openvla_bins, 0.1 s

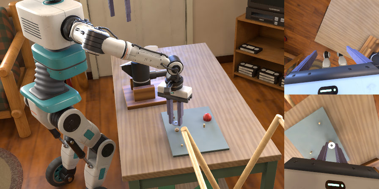R 138 110 1466, 8 85 52, -86 -21 46, 29. L -118 -426 1946, 8 85 52, 67 34 -66, 128. Base. Camera 924, -8 -85 -52

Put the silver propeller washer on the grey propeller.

122 112 131 127 123 125 45 128 128 128 128 128 128 255 128 128 128
